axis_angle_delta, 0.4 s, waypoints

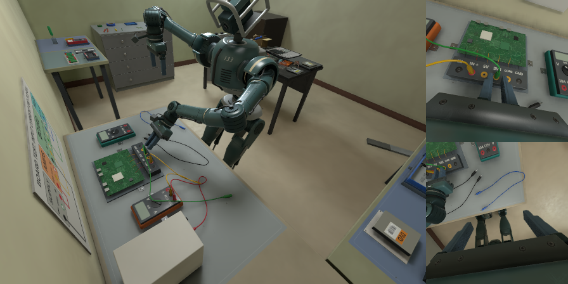R 396 -129 325, 0 0 -100, 0 -100 0, 110. L 571 96 77, 71 1 -70, 2 -100 0, 18. Base. Camera 745 795 709, -46 -59 -66, -82 57 6

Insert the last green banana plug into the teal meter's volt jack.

right position: 0.0 0.0 0.0
left position: -9.4 7.5 7.1; rotation: -0.27 0.85 0.45 21.1; gripper: 4.6
base: 0.0 0.0 0.0
